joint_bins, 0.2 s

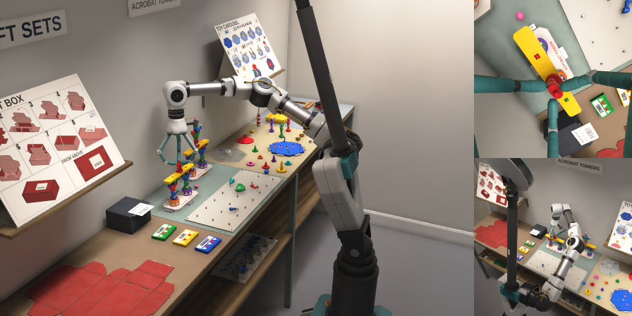R joints 136 9 -112 55 -53 91 105, 696 47 134, -5 8 -100, -44 90 9, 22, tips 0 -17 167, 15 9 167, -16 9 168. Torso joints 128. Camera -228 1682 1002, 35 -84 -40, -92 -39 0

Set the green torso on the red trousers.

131 129 129 128 128 132 124 52 128 121 128 135 131 128 122 132 129 128
